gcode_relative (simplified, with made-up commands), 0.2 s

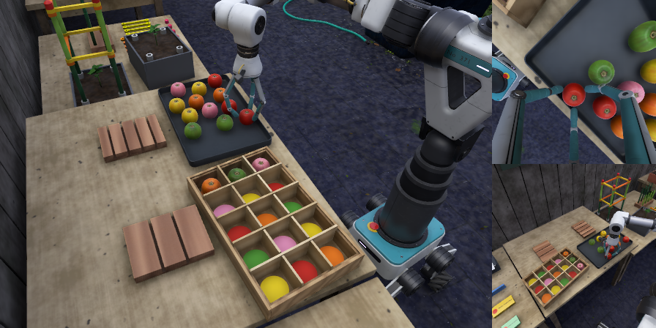R 434 -415 43, 1 0 -100, 18 -98 0, 52, tips 0 -33 200, 28 16 199, -28 16 199. Base. Camera 927 349 736, -38 -59 -71, -84 54 1

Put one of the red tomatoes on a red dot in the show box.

G91 G1 X0.0 Y0.0 Z0.0 A0.0 B0.0 C0.0 S50.7
M100 (thumb) 0.0 1.1 0.0
M100 (middle) 1.0 -0.3 0.1
